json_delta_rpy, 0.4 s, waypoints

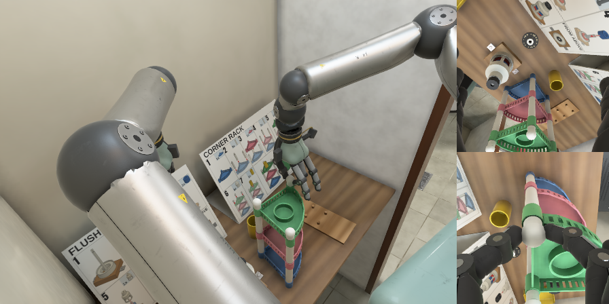R 536 -117 278, -3 0 -100, -99 -12 3, 17, tips 0 -18 143, 23 78 145, 0 17 145, -23 78 145. L 634 204 375, -1 0 -100, 85 -52 -1, 126, tips 0 76 145, 23 -74 147, 0 -74 147, -23 -74 147. Base. Camera 80 309 916, 68 -36 -64, -55 -83 -12

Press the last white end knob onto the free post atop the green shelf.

{"right": {"position": {"x": -1.0, "y": 0.9, "z": 3.8}, "rotation": {"roll": 0.0, "pitch": -0.1, "yaw": 0.0}, "grip": 0.01, "thumb": {"thumb_x": 0.0, "thumb_y": 28.3, "thumb_z": -14.3}, "index": {"index_x": 0.0, "index_y": 0.2, "index_z": -0.4}, "middle": {"middle_x": 0.0, "middle_y": -42.7, "middle_z": -27.3}, "ring": {"ring_x": 0.0, "ring_y": 0.1, "ring_z": -0.2}}, "left": {"position": {"x": -1.4, "y": 0.0, "z": 1.4}, "rotation": {"roll": 0.0, "pitch": -0.1, "yaw": 0.0}}, "base": {"forward": 0.0, "left": -0.2, "turn_left": 0.0}}
